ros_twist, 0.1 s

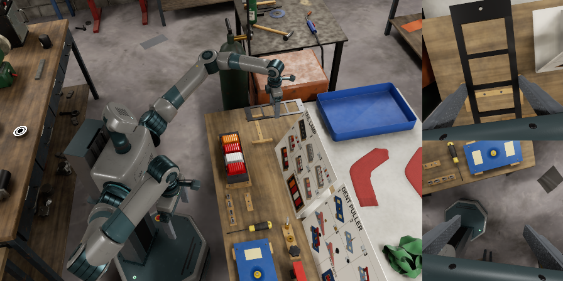R 417 -297 447, 0 0 -100, 0 -100 0, 128. L 601 566 151, 1 0 -100, 38 -92 1, 103. Base. Camera 805 -856 1541, -25 62 -75, 96 26 -11

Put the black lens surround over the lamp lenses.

right_twist: {linear: {x: -0.001, y: -0.003, z: -0.001}, angular: {x: 0.00, y: 0.00, z: 0.00}}
right_gripper: {position: 0.128}
left_twist: {linear: {x: -0.141, y: -0.223, z: 0.066}, angular: {x: 0.00, y: 0.00, z: 0.00}}
left_gripper: {position: 0.093}
cmd_vel: {linear: {x: 0.000, y: 0.000}, angular: {z: 0.00}}
